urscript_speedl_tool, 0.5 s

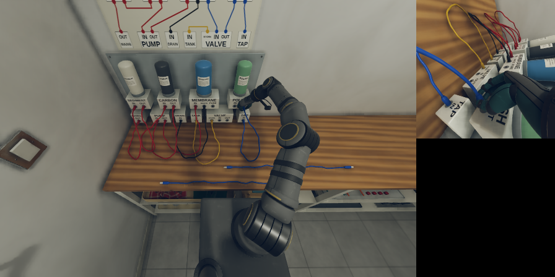R 211 533 640, 17 88 43, -98 17 4, 9, tips 13 29 104, 21 50 106, 6 50 105. Base. Head 0 52. Camera 1538, 0 79 62, 100 0 0

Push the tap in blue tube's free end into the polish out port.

speedl(in_tool([-0.007, 0.000, 0.004, 0.00, 0.00, 0.00]), a=5)
rq_move(255)
set_thumb([0.000, 0.013, -0.010])
set_index([-0.001, -0.006, -0.004])
set_middle([0.000, -0.006, -0.004])
set_base([0.000, 0.000, 0.000])
set_head([0.00, 0.00])
